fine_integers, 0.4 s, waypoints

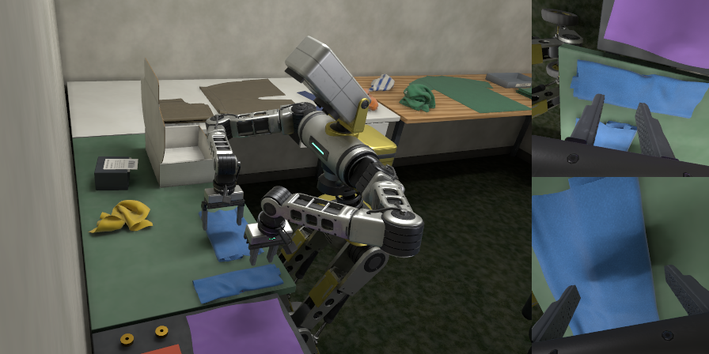R 390 -34 49, 0 5 -100, 100 -1 0, 102. L 366 222 114, 0 -18 -98, 100 -1 0, 39. Base. Camera 790 1038 895, -38 -78 -50, -92 38 11
38983,-3410,4936,-22053,-21842,-606,10151,36641,22151,11388,21367,21176,-1907,3852,0,0,0

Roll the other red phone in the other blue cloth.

39057,-3360,4761,-22065,-21839,-579,10151,36745,22241,11389,21359,21208,-1859,3852,1,1,4
